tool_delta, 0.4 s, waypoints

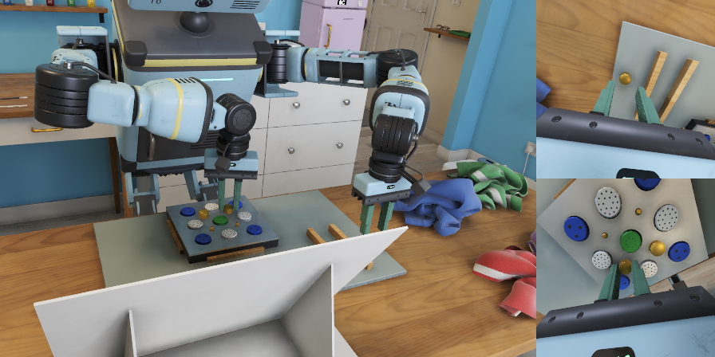R -48 502 871, -1 100 0, -100 -1 -9, 20. L 262 495 805, 1 100 -1, -91 0 -42, 35. Base. Camera 557, 4 44 90, 100 -8 0

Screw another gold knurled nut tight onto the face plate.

R500500503500500547490 L500500500
